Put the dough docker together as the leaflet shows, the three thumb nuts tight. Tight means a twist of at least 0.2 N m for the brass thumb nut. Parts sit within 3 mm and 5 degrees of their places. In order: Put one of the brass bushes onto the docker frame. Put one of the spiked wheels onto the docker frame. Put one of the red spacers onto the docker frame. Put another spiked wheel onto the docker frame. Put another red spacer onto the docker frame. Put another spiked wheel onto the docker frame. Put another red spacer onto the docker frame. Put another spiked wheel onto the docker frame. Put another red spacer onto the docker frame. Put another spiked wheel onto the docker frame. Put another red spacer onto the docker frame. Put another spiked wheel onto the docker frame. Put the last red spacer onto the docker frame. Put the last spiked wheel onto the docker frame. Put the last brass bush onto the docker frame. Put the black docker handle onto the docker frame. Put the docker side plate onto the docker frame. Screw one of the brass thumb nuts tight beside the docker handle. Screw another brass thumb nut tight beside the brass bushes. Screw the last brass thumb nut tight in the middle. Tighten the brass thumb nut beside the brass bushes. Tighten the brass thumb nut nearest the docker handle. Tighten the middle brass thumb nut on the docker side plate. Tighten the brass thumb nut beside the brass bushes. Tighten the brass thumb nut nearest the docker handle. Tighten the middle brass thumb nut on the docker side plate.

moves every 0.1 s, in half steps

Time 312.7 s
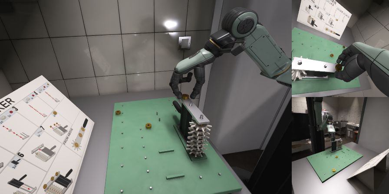C527 R537556367501600501403501523028t519532649i531579650m508580650r487549576e640542372

R498500500498430502500r500499504
R498500502498430502500
R500500502500432500500
R500500500500430500500
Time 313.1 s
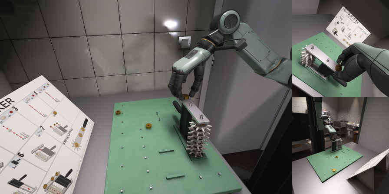C527 R537555368500600500403500477028t519532649i531579650m508580650r486549579e639542372

R500500500500428500500
R500500502500428500500
R500500502500428498500
R498500500498436498500
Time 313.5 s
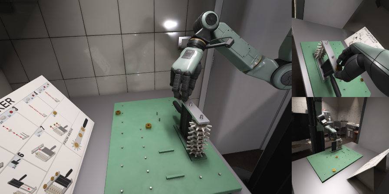C527 R537555368499600500434500425028t519532649i531579650m508580650r486549579e627542375

R498500500498452498500
R500500500500470498500
hold
hold
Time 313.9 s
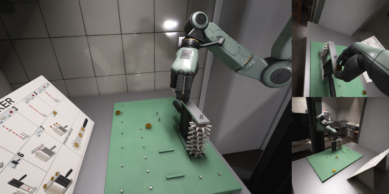C527 R537555368500600500449500414028t519532649i531579650m508580650r486549579e620540377

hold
Rt500502500i500499500m500499500
Rt500505500i500495500m500495500
Rt500506500i500494500m500494500
R500500500500502500500t500506500i500494500m500494500
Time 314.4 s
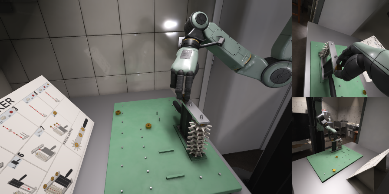C527 R537555368500600500449500414021t519535649i531575650m508576650r486549579e620540377

Rt500500499i500494500m500494500
R500502500500504500500t500500499i500494500m500499499
R500502500500508500500t501506498i499498499m500497498
R502500502500518500500t501512498i499498499m500496498r500500498
